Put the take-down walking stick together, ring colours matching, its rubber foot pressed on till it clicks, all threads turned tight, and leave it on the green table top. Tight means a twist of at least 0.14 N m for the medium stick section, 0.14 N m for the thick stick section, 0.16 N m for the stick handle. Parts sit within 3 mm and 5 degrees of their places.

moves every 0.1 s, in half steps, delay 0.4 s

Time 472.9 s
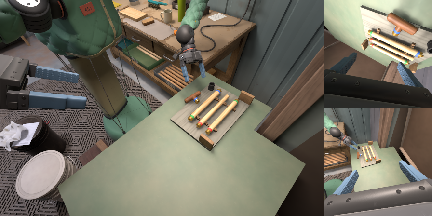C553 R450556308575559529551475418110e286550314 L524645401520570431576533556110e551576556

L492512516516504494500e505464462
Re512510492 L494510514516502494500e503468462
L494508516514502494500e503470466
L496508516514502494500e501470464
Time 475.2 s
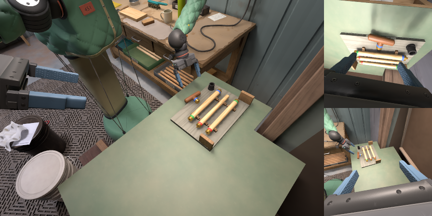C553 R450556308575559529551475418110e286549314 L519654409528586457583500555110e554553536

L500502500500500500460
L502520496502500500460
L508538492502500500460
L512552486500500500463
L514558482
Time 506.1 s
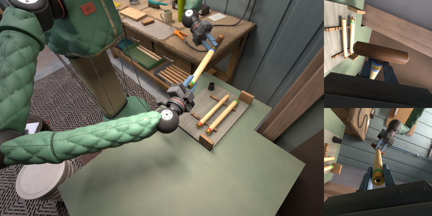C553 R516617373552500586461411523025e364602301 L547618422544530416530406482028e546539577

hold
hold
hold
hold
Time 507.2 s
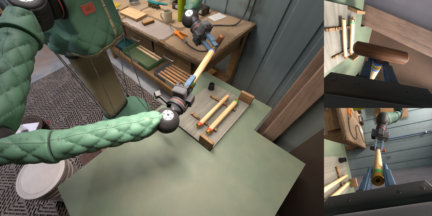C553 R516617374552500586496400503025e366595299 L547618423544530416530406482028e545539577

hold
R498496502
R498496502488500478500
R498496502465500439500
R498498502448500411500
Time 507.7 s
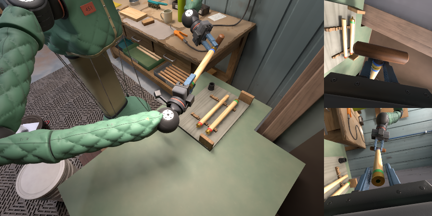C553 R516617374551500586496400502038e366595299 L547618422544530415529406482028e545539577

R498498500440500401500
R498498500442502401500
R498498502442502401500e503568526
R498498502442500401500
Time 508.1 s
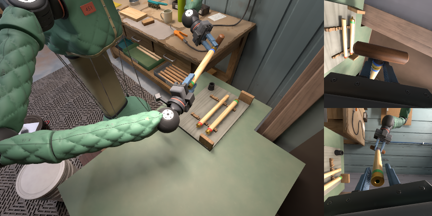C553 R516617374551499586468407518038e366598300 L547618422544530415529406482028e545539577

R498496502442500403500
R498496502442502401500
R498498504442502401500
R498498504440500399500
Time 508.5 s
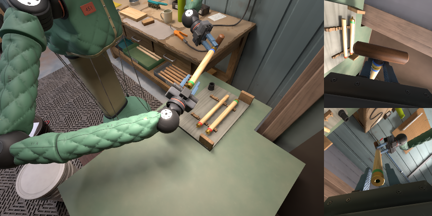C553 R516617374551499586419465548038e363610304 L547618422544530415529406482028e545539577

R498496502442500401500
R500496502442500401500
R500498502444500403500
R498496502444500403500
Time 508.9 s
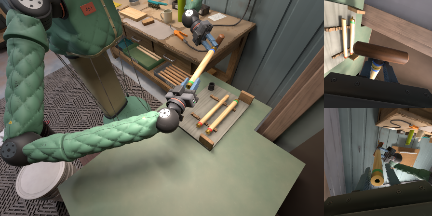C553 R516617374551500586424546546038e362622310 L547618422544530415529406482028e546539577

R498498502442502401500
R498496500442502399500
R498498502442500401500
R498498502442500401500
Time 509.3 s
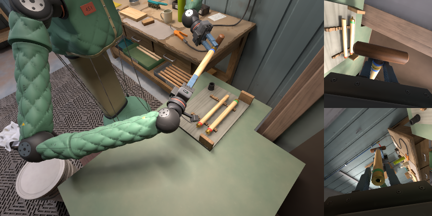C553 R516617374551499586478597514038e363634317 L547618422544530415529406482028e545539577

R498496502442500399500
R498496502442500401500
R498498502442502403500
R498498502442502399500
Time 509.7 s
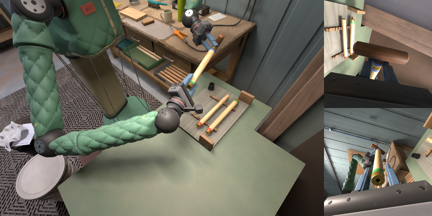C553 R516617374551500586548583472038e365646326 L547618423544530415529406482028e545539577

R498498502442500401500
R498496500442500403500
R498496500442500401500 L498496500
R498498502442500399500
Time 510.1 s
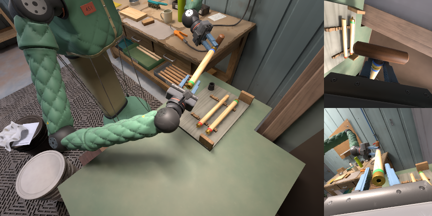C553 R516617374551500586585515449038e368656336 L547618423544530415529406482028e545539577

R498496502442500401500
R498498500454500423500
R498498500477500462500
hold
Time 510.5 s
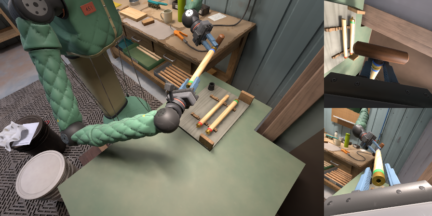C553 R516617374551500586566437460038e372664346 L547618423544530415529406482028e546539577

hold
R496496500500500500462
hold
hold
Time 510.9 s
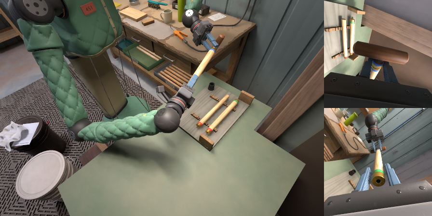C553 R517617374551500586531407481038e376669353 L547618423544530415529406482028e546539577

hold
hold
hold
R498498500512500520500e508496498
R498496500535500559500
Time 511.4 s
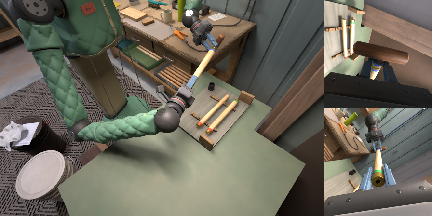C553 R516617374551500586531407481026e376669353 L547618423544530415529406482028e546539577

R498496500552500589500
R496498498556500597500
R496498500558500599500
R496498500558500599500
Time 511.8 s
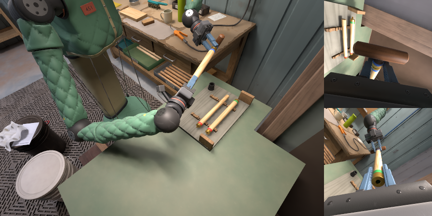C553 R517617374551500586541412475026e376669352 L547618423544530416529406482028e546539577

R496498500558498601500
R498498500558498599500
R498498502558498601500
R496496502558498601500
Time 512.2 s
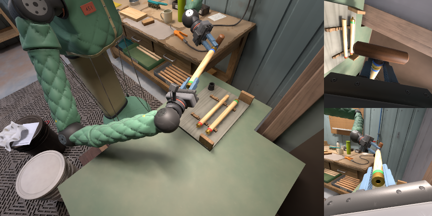C553 R517617374551499586583475450026e372663344 L547618423544530415530406482028e546539577

R496498502556496599500
R496496502558496599500
R496498502558496597500
R496496502558496597500e505452462
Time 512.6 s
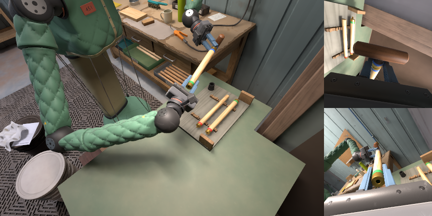C553 R517617374552499586572556458026e367654334 L547618423544530415529406482028e545539577

R496496502558496599500
R496496502560496601500
R496496502558498597500
R496496502560498599500
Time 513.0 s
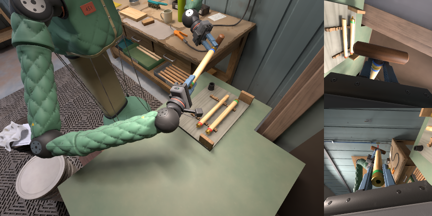C553 R517617374552499585514599493026e364643324 L547618423544530415529406482028e545539577

R498494502558498597500
R498494502560498599500
R498496502558498597500
R498496502558498599500
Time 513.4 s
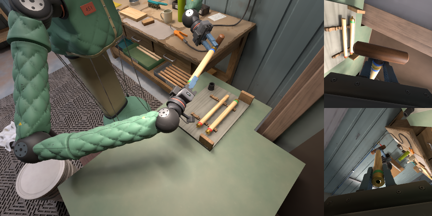C553 R517617374552499586446577533026e363631315 L547618422544530415529406482028e545539577

R498496502558498599500
R498496502558498597500
R498498502558498599500
R498496502558498599500
